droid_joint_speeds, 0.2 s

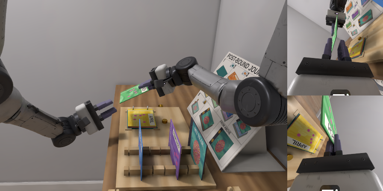R joints 1 -3 -14 88 56 -59 15, 449 19 162, 32 84 -44, 13 43 90, 2. L joints 10 25 -52 55 -7 76 135, 372 133 119, 31 -88 37, -12 -42 -90, 20. Torso joints 663. Base. Camera -343 84 452, 92 -8 -38, -7 -100 3

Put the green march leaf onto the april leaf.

[0.00, 0.00, 0.01, -0.01, 0.02, -0.01, 0.00, 1.00, 0.00, 0.00, 0.00, 0.00, 0.00, 0.00, 0.00, 0.79, 0.000, 0.000, 0.000, 0.00]
